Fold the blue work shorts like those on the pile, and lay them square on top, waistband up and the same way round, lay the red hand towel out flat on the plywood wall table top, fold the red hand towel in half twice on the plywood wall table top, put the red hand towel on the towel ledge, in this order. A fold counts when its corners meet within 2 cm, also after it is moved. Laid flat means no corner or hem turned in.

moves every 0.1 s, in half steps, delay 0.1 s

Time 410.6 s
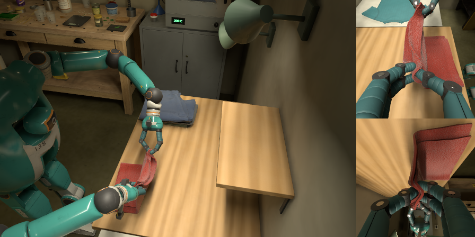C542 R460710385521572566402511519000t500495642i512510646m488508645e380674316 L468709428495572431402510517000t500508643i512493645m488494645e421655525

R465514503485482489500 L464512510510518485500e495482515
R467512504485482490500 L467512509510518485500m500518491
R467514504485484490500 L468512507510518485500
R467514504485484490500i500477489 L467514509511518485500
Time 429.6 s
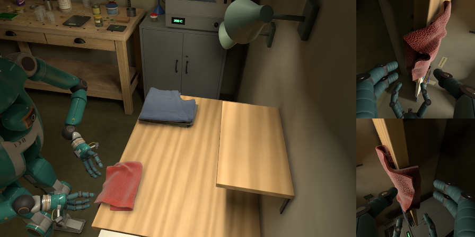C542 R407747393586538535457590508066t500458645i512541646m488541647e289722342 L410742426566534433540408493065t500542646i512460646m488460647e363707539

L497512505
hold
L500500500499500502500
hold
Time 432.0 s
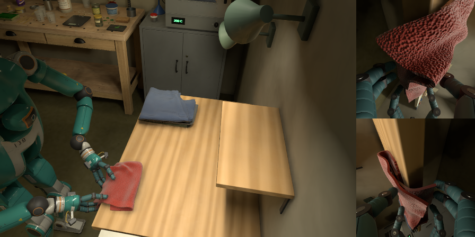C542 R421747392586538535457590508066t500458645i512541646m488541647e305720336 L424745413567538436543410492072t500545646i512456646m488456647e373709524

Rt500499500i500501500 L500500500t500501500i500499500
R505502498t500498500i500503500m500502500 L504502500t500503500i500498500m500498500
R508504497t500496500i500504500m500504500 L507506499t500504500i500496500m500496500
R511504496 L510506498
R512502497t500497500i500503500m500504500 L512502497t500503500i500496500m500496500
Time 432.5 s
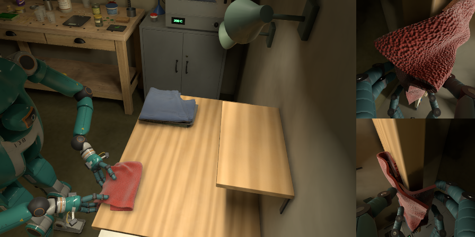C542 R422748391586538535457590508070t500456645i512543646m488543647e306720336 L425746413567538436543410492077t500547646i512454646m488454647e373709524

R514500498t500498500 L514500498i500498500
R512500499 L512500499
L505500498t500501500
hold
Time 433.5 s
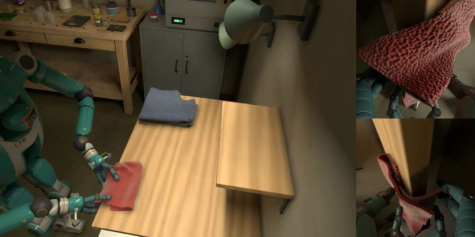C542 R424747391586538535457590508073t500454645i512545646m488545647e308720336 L428746413567538436543410492080t500549646i512452646m488452647e375708523

R493496501t500529494i500477497m500477497 L493496501t500468494i500525497m500525497
R493496501t500527493i500478496m500478496 L493496501t500470492i500525496m500525496
R493496501t500518495 L490498502t500479494
R493498501t500506499i500494500m500495500 L489502504t500491498i500507499m500504500
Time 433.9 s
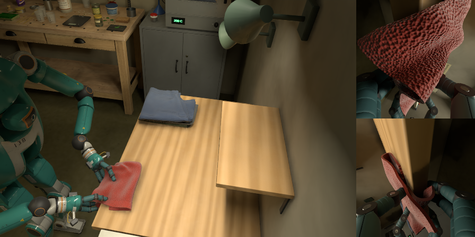C542 R423746391586538535457590508031t500477642i512527645m488523644e307720335 L426744413567538436543410492034t500525643i512472645m488476644e374708524

R490496502t500497502i500501501m500504502 L488500503t500501501i500501500m500496501
R488494501t500489502i500506501m500510502 L486496502t500511502i500492501m500488502
R491494500t500491502i500504501m500508502 L488496503t500508502i500495501m500491502
R495494502t500493502 L493496501t500507501i500495501m500494501
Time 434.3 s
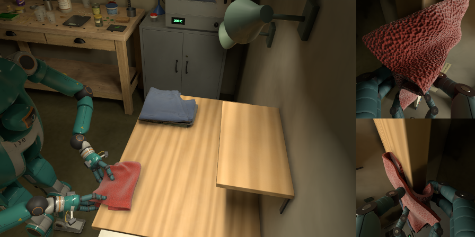C542 R421745391586538535457590508041t500471644i512530646m488529646e306720335 L424744413567538436543410492045t500532645i512469646m488470646e374708524

R495494502t500498501 L496494500t500501500i500500501m500500501
R493492501t500508499i500494499m500495499 L493492501t500493499i500505500m500505500
R494494499t500517495i500487497m500488497 L493494501t500485497i500511498m500510498
R496494500t500527491i500480495m500480495 L495496502t500476493i500518495m500518495
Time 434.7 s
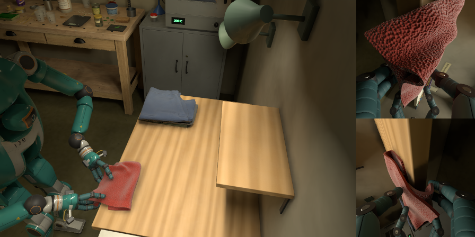C542 R419744392586538535457590508041t500471645i512529646m488529646e304720335 L422742413567538436543410492045t500531645i512469647m488470647e374708525

R495496502t500528489i500477493m500477493 L496494500t500471489i500524493m500523493
R495496502i500482495m500482495 L496494500t500479492i500518495m500518495
R493496501t500509498i500490498m500489498 L495496502t500491498i500509498m500510498
Rt500505500i500495500m500492499 L495498502t500498502i500504501m500503501
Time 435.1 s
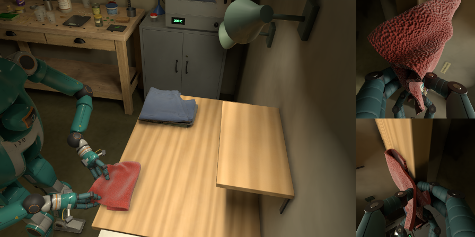C542 R418743392586538535457590508003t500491639i512511642m488513643e303720335 L421741414567538436543410492004t500509639i512487643m488488642e373708525

R496498500t500504500i500497500m500494499 L496498500t500500502i500502501m500502501
R496500500t500504500i500496500m500493499 L496500500t500501502i500502501m500501501
R496500500t500506499i500494499m500492498 L496500500
R495500502t500507498i500493498m500491498 L496500500t500500501m500502500
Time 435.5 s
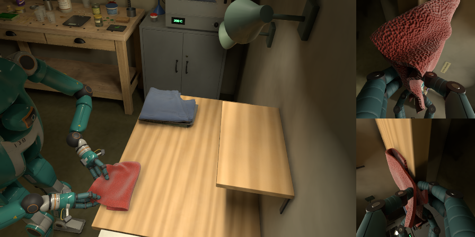C542 R417742392586538535457590508004t500491642i512511645m488513645e302720335 L420741414567538436543410492007t500511642i512487645m488487645e373708526

Rt500510496i500491496m500489496 L496500500t500498500i500503499m500504499
R497502501 L496502500t500493498i500507498m500508498
R497502501t500509496i500491497m500489496 L497502501m500507498
Rt500508497i500492498m500490497
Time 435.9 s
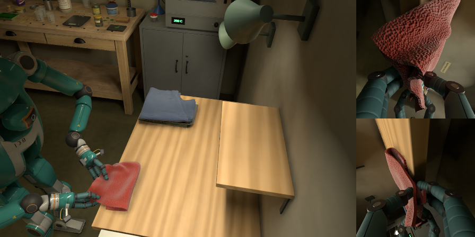C542 R416743392586538535457590508003t500491642i512510645m488512645e302720335 L420741414567538436543410492005t500510643i512488645m488489645e373708526

L499500502t500495499i500505499m500505499
Ri500493497 Lt500496499m500504499
Rt500508497i500493497
Rt500507498m500491497 Lt500497499i500504499
R500502500i500494498m500492497 L500502500m500504499
Lt500498500
Rt500506498i500494498m500492497 Li500503499m500503499
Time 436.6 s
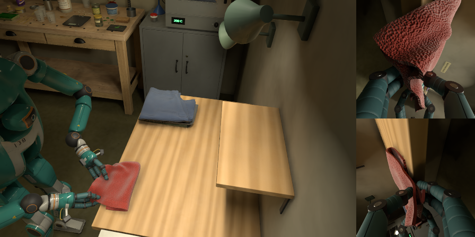C542 R416743392586538535457590508004t500491644i512510646m488513647e301720335 L419741414567538436543410492005t500511644i512488646m488489646e372708526

Rt500505499i500495498m500493498
Rt500504499i500496498m500494498 Lt500499500
Rt500503499 Li500501500m500502500
Rt500502500i500497499m500495498 Lt500500501m500501500
Rt500508497i500492497m500490496 Lt500501501
Rt500517491i500484493m500482492 Li500501500m500501500
Rt500524485i500478489m500476488
Rt500524485
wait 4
Lt500494498i500506498m500506498
Lt500484492i500513494m500514494
Lt500475486i500521490m500521490
Lt500473484i500522489m500523489
hold
Lm500521489
hold
hold
Rt500521488i500482491m500479490
Rt500511495i500490496m500488495
R498502499t500497501i500502500m500500499
Rt500492502i500506501m500504500
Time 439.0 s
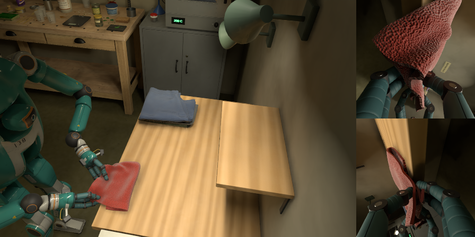C542 R416743392586538535457590508002t500491643i512509646m488512646e301720335 L419741414567538436543410492002t500510644i512490646m488491646e372708526

Rt500491502i500507500m500504500
Rt500492502i500506500m500503500
Rt500497501i500502500
Rm500500501
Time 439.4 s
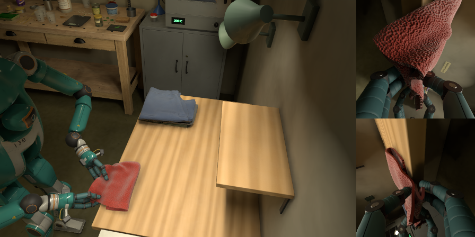C542 R416743392586538535457590508016t500483645i512516646m488516646e301720335 L419741414567538436543410492002t500510644i512490646m488491646e372708526

Rt500501500m500499500
Rt500505498i500497499m500496499
Rt500507498i500495499m500495498
Rt500505498i500497499m500497499
R495500502t500502500
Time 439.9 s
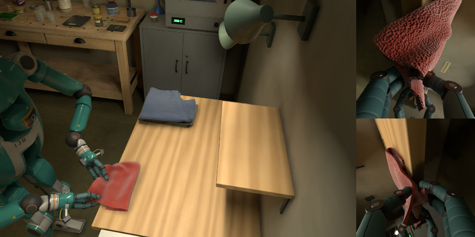C542 R416743392586538535457590508010t500486644i512513646m488513646e301720335 L419741414567538436543410492002t500510644i512490646m488491646e372708526

R490502502
R488502503t500500501i500501500
R488500503i500501501e486504507
R488500503e486504507
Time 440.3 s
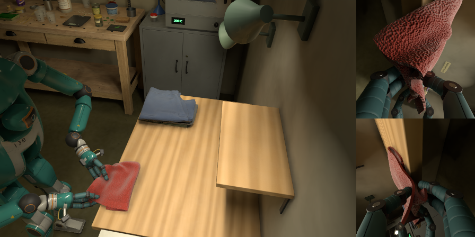C542 R414743393586538535457590508010t500486645i512513646m488514646e300720335 L419741414567538436543410492002t500510644i512490646m488491646e372708526

R488502503e488502503 L500500500
R488500503e490500502
R488502503e488500503
R488502503e488500503
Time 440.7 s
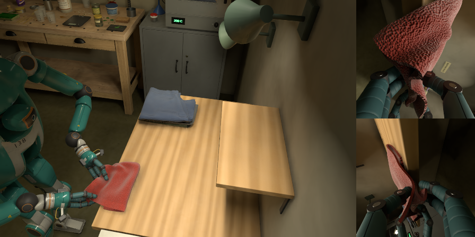C542 R411744393586538535457590508011t500486646i512514646m488513646e297720336 L419741414567538436543410492002t500510644i512490646m488491646e372709526

R490500502m500500501e490500502
R493500501e493500501
Re497500501
Ri500499500m500499500
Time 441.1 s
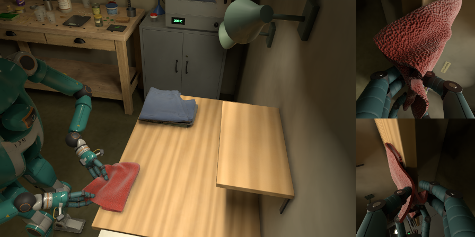C542 R409744394586538535457590508010t500486646i512513646m488514647e294720337 L419741414567538436543410492002t500510644i512490646m488491646e372709526

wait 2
Rt500507497i500495498m500494498
Rt500517492i500487495m500486494
Rt500526486i500480491m500479490
Rt500527484i500481490m500478489
Ri500482491
L500500500
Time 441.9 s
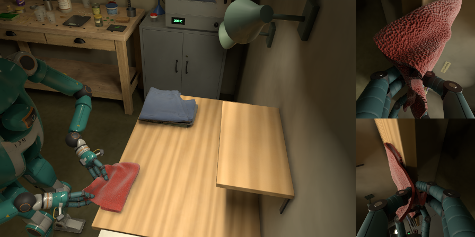C542 R409744394586538535457590508002t500490644i512508644m488510646e294720337 L419741414567538436543410492002t500510644i512490646m488491646e372709526

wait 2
R503496499 L500494500
R505490498 L500488500
R511482496 L503482499
R515478496 L504480497
R517478497 L505480498
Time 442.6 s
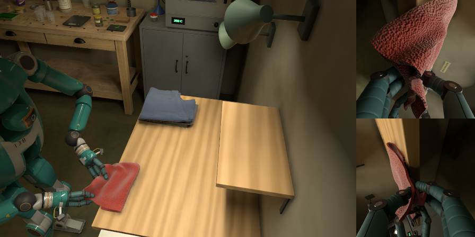C542 R411742393586538535457590508001t500490644i512508644m488510646e296720336 L419739414567538436543410492002t500510644i512490646m488491646e373708526

R517482497 L507482499
R520484496 L507486499
R520490496 L507490499
R520494496 L510494498
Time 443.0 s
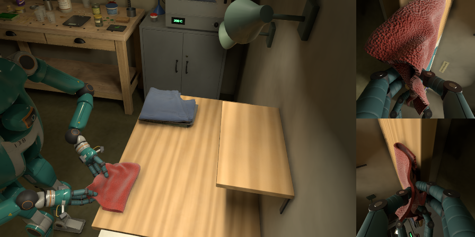C542 R415737392586538535457590508001t500490644i512508644m488510646e301719334 L421735414567538436543410492002t500510644i512490646m488491646e376706526

R520496494 L512496497
R523496493e521498499 L514498498
R523498493e521498499 L515498496
R524498491e522496495 L519500498
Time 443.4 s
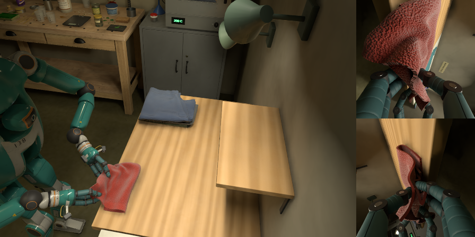C542 R419736391586538535457590508001t500490644i512508644m488510646e305718333 L423734413567538436543410492002t500510644i512490646m488491646e377705526

R524498491e522494495 L521500497
R521498492e520496496 L519498498
R516500494e514496498 L512500497
Re507500499
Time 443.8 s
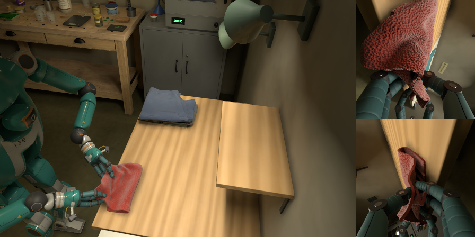C542 R425735390586538535457590508001t500490644i512508644m488510646e310717332 L427734412567538436543410492002t500510644i512490646m488491646e379703525

hold
hold
L502496501
hold
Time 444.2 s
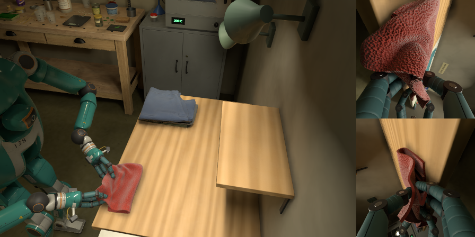C542 R425736389586538535457590508001t500490644i512508644m488510646e311717331 L428734412567538436543410492002t500510644i512490646m488491646e380703524

R500500500
hold
R501498498t500519490i500488495m500484493
R503496495t500506497i500498499m500495498
Rt500489501i500512502m500509501
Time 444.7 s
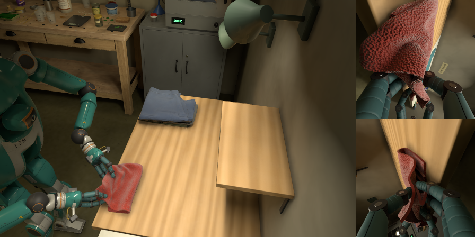C542 R425736389586538535457590508002t500490644i512508644m488510646e311717331 L428734412567538436543410492002t500510644i512490646m488491646e380703524

R499498497t500487501i500514502m500512501
Rt500486501i500515502m500512501
Rt500493501i500507501m500507501
Rt500498500m500502500
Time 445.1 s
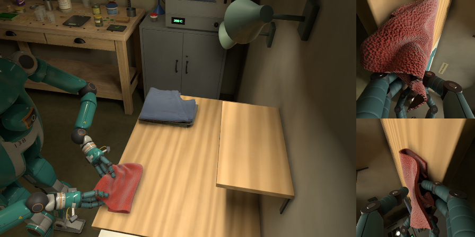C542 R425735389586538535457590508027t500477645i512519646m488522647e311717331 L428734412567538436543410492002t500510644i512490646m488491646e380703524

Rt500499500i500506501m500501500
Ri500507501
R497504501i500508501m500501500
R490506502i500509501
R486508502
R485506504i500508500
